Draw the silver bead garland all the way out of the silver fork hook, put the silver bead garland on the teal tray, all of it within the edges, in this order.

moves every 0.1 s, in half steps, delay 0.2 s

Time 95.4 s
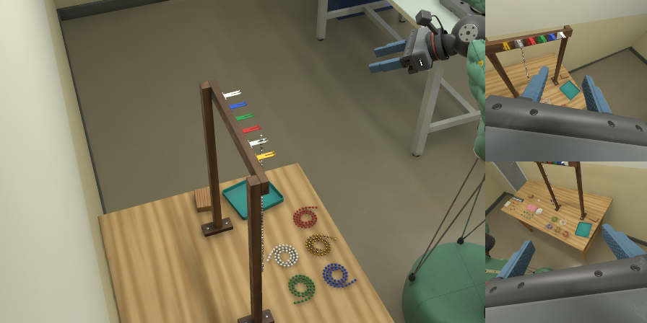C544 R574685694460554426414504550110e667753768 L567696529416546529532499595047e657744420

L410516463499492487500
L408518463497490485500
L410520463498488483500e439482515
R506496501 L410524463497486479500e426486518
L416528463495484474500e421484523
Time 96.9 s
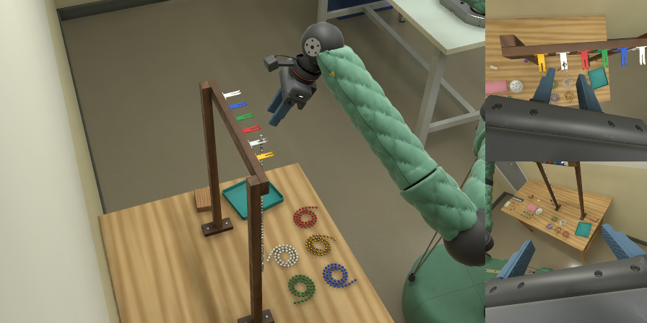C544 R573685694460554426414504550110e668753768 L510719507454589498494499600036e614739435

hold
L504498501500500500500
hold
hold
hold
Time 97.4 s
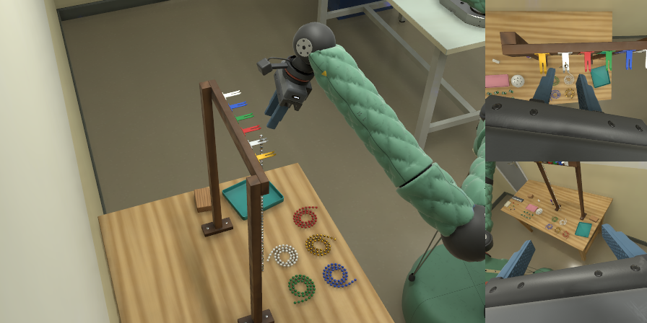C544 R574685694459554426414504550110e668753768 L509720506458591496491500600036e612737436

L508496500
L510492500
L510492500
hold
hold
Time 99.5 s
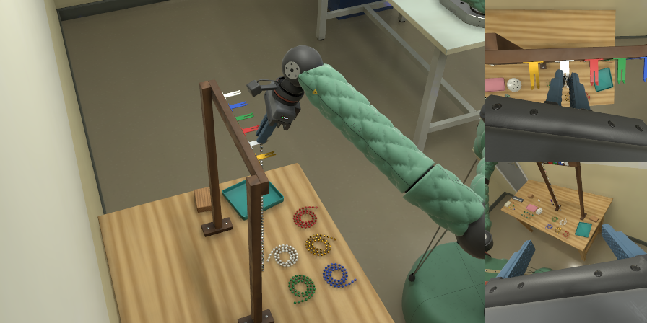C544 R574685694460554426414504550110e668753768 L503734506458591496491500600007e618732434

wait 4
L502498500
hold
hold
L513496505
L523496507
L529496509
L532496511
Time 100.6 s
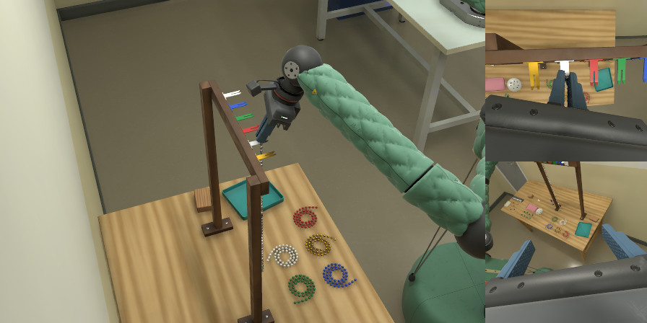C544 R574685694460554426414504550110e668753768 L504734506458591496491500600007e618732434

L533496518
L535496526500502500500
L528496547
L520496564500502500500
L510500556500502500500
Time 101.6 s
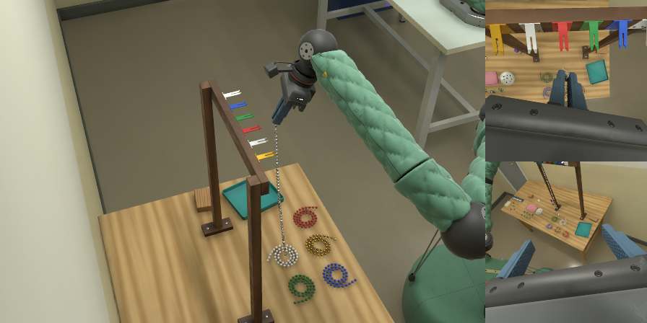C544 R573685694460554426414504550110e668753768 L513734523458591497494500600007e611736437

L503500523
L501502521
L501500525500502500500e497470505
L500496537e520406504
L496496552502504502500e532360511
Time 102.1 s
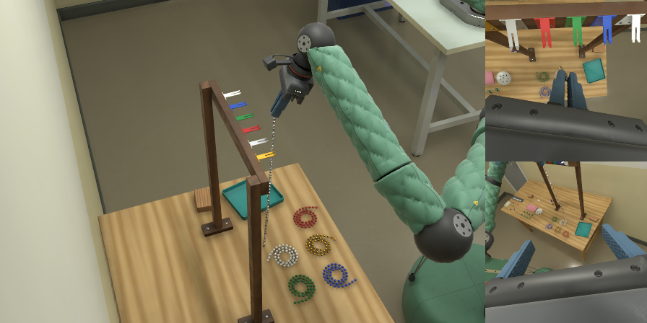C544 R573685694460554426414504550110e668753768 L512734530458591497494500600007e601745442

L495494558e527354525
L492496564502504502500e510372539
L483500574
L478502579502504500500
L472502588502506500500
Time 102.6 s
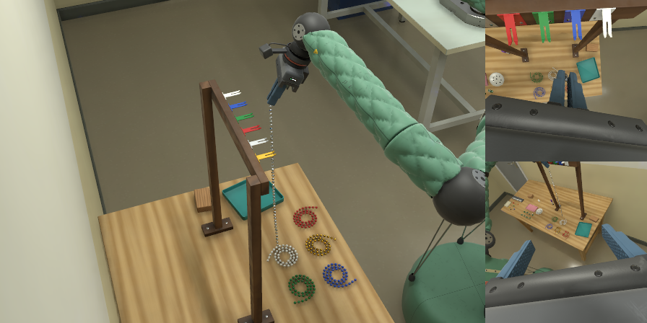C544 R574685694459554426414504550110e668753768 L510734544457590498497501600007e606715446

L472502596502506500500
L473500601500506502500
L474500599500506502500
L474500587502504502500
L476502579502504502500
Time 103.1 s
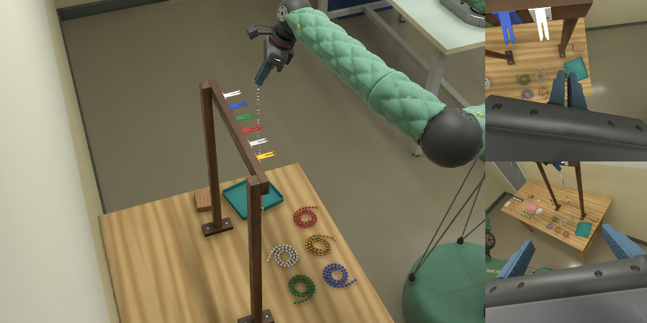C544 R573685694460554426414504550110e668753768 L502736568458591500501501600007e599693464

L480502563502504500500
L481504555502504500500
L484504546
L487504538
L493502531
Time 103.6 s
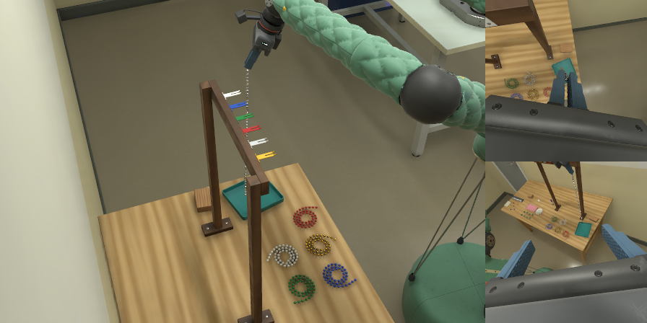C544 R574685694460554426414504550110e668753768 L495737588458591502505500600007e591682481

L497500522
L500500510
hold
hold
hold
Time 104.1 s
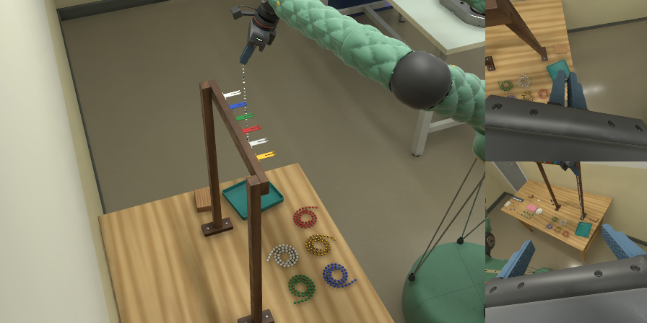C544 R574685694460554426414504550110e668753768 L492739595457590502505500600007e588680488

hold
L505496503
hold
hold
hold
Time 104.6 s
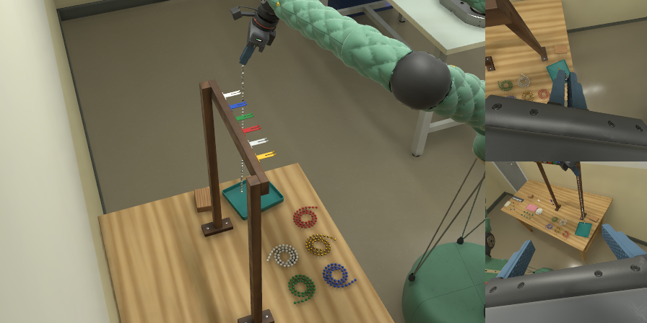C544 R574685694460554426414504550110e668753768 L492739595457590502505500600007e588680488

hold
hold
hold
hold
hold
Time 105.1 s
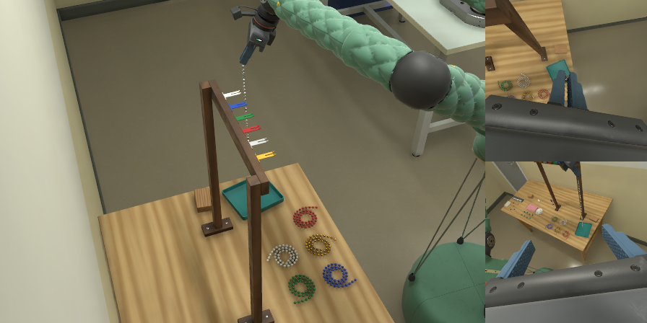C544 R574685694460554426414504550110e668753768 L492739595457590502505500600007e588680488

hold
hold
hold
hold
hold
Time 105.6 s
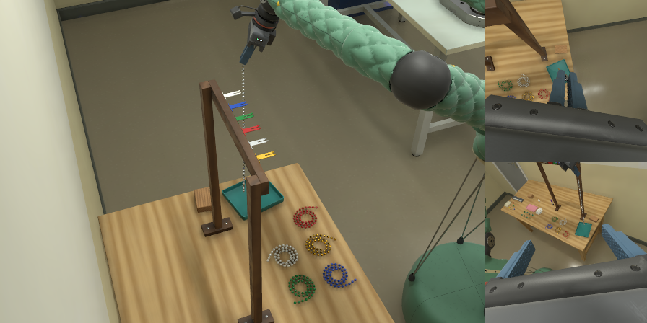C544 R574685694460554426414504550110e668753768 L492739595457590502505500600007e588680488

hold
L504510501
L506528501
L506552501
L506570501
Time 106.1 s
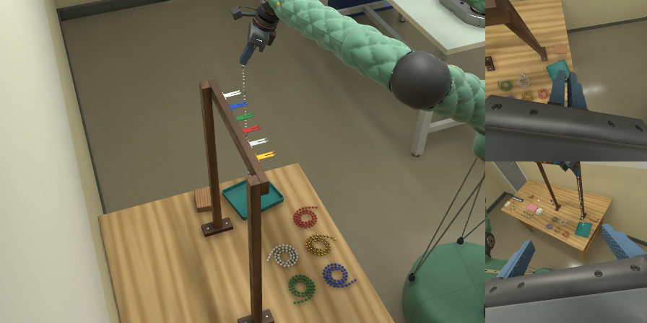C544 R574685694460554426414504550110e668753768 L492740595457590502505500600007e588680488

L508588502
L510596502
L509600504
L509598504
L509598504
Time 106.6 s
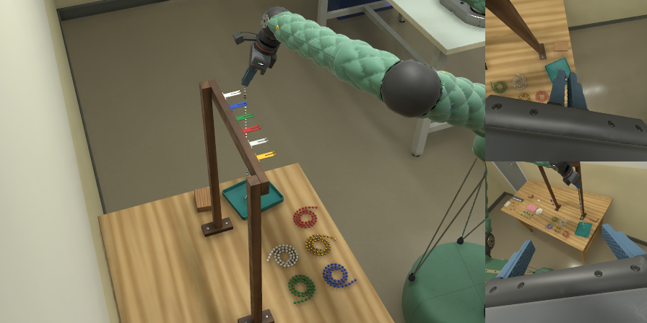C544 R574685694460554426414504550110e668753768 L493761595457590502505500600007e583685488

L509598504
L509598504
L510598502
L510598502
L509600504
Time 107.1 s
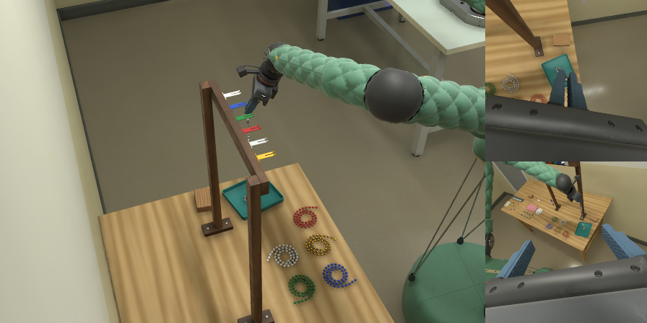C544 R574685694460554426414504550110e668753768 L494789596457590502505500600007e576692492

L507596504
L508598502
L508596502
L510598502
L509598504
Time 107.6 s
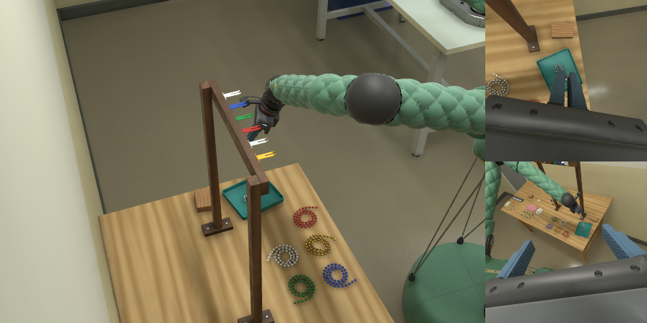C544 R574685694460554426414504550110e668753768 L495818597457590502505500600007e567700499

L509600504e454556549
L507598504e457558548
L508600502e457564548
L508598502e458564550
L508592502e462564549
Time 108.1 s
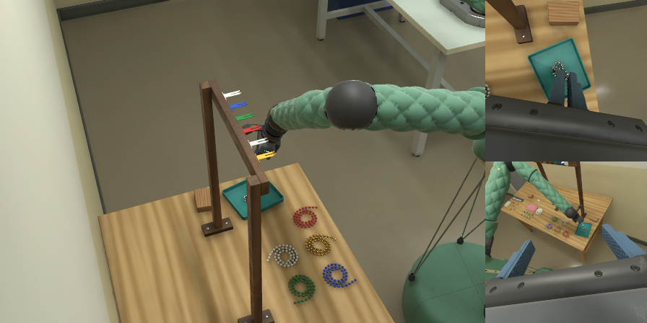C544 R574685694460554426414504550110e668753768 L497845598457590502505500600007e558712508

L507584504e467562546
L508574502e472556543
L508560502e476546544
L505546503e478522561
L506532501e481500574
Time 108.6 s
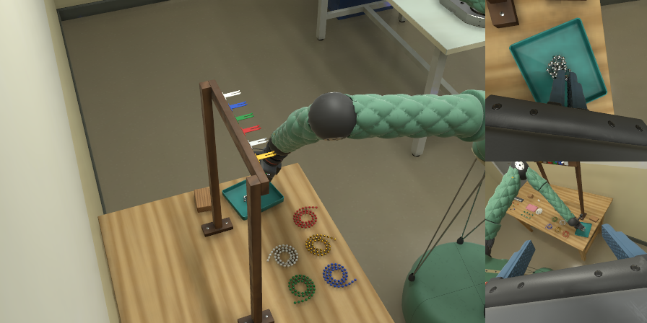C544 R574685694460554426414504550110e668753768 L498871599457590502505500600007e550726517

L504520501e485496566
L502508500e489500547
L502500498
hold
hold
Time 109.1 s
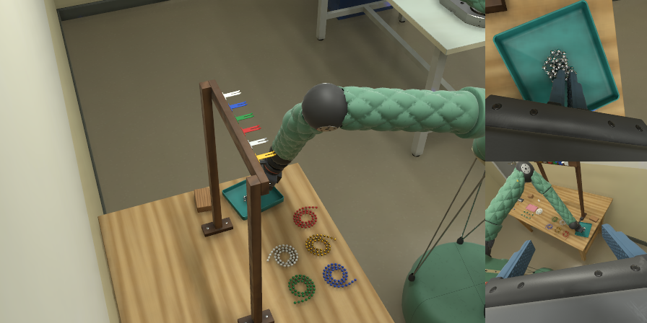C544 R574685694460554426414504550110e668752768 L498880599457590502505500600007e547727527

hold
hold
hold
L502496500
hold
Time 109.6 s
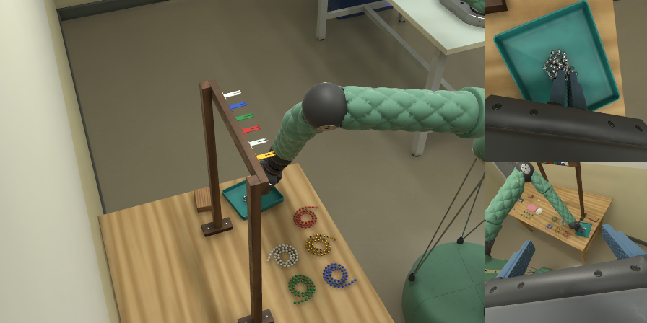C544 R574685694460554426414504550110e668752768 L498880599457590502505500600007e547727527

hold
L502496498500500502530
hold
hold
hold
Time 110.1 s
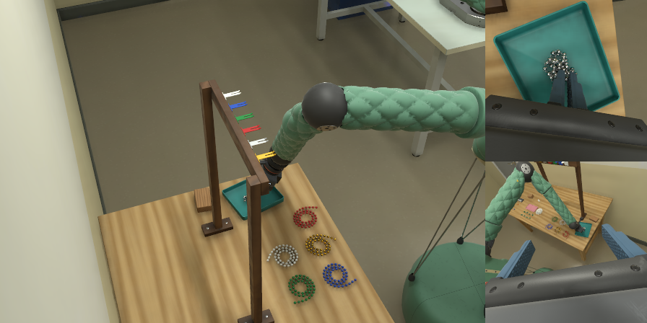C544 R574685694460554426414504550110e668752768 L498880599457590502505500600009e547727527

L504494501
L506482499
L508466500
L515444499
L521426499
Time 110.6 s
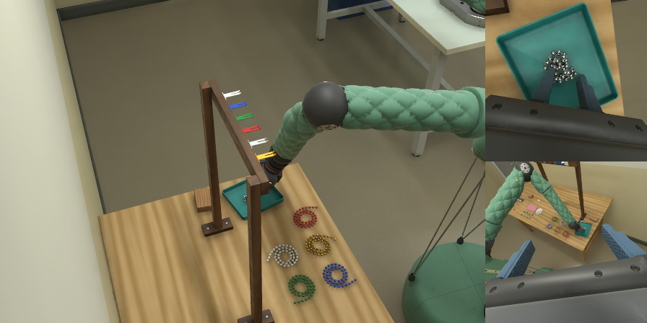C544 R574685694460554426414504550110e668752768 L499878599456590502505500600037e547726527

L523412499
L523408499e523444491
L521414499e522448493
L518424500e521454499
L514442501e513466505
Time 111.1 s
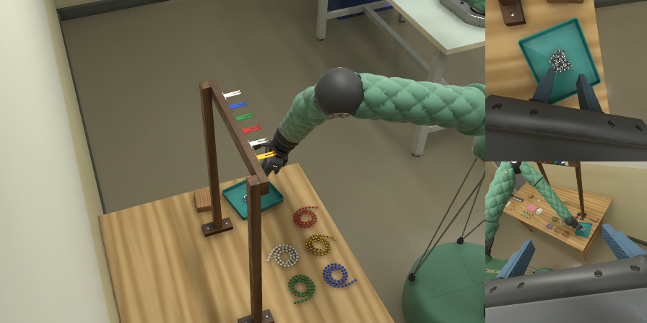C544 R574685694459554426414504550110e668752768 L504857599456590502505500600037e553712521

L511462498
L506478499
hold
hold
hold
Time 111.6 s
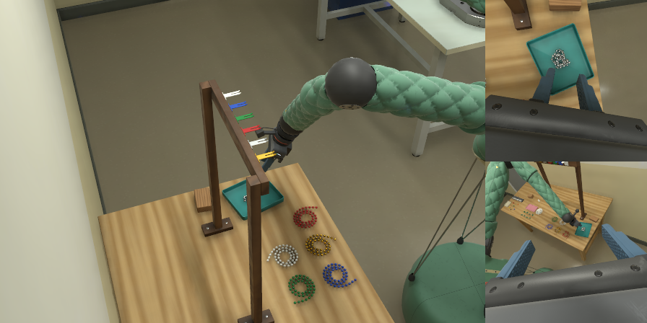C544 R574685694460554426414504550110e668753768 L506847599457590502505500600037e559702517

hold
hold
hold
hold
hold
hold
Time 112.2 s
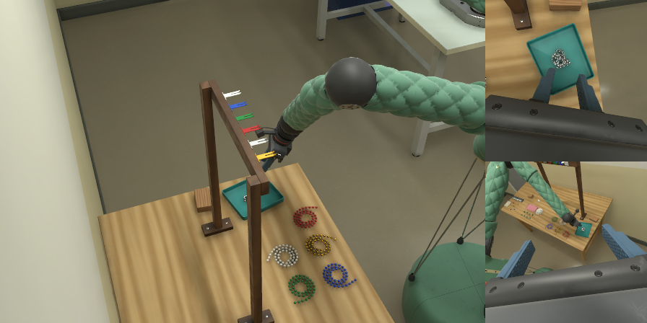C544 R574685694460554426414504550110e668752768 L506847599457590502505500600037e559702517

hold
hold
hold
hold
hold
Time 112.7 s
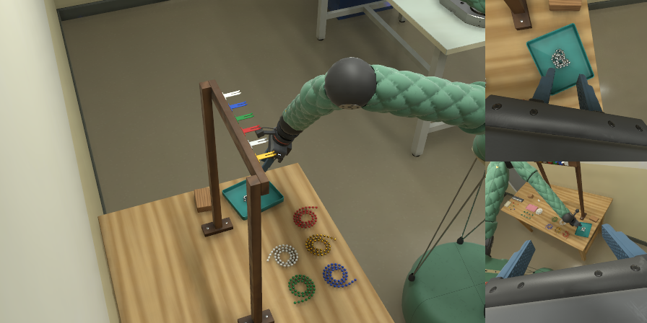C544 R574685694460554426414504550110e668752768 L506847599457590502505500600037e559702517

hold
hold
hold
hold
hold
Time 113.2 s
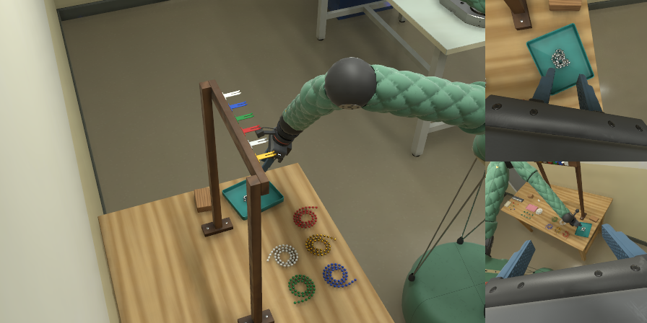C544 R574685694460554426414504550110e668752768 L506847599457590502505500600037e559702517

done
